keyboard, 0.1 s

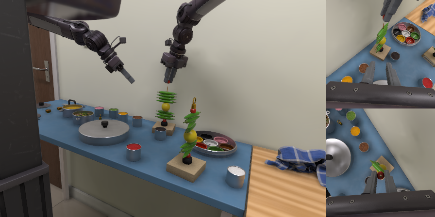R 33 112 895, -20 94 27, 81 0 59, 17. L -133 119 860, 68 72 17, 24 0 -97, 25. Base. Camera 1188, 2 27 96, 100 -7 0

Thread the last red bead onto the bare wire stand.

R> x3
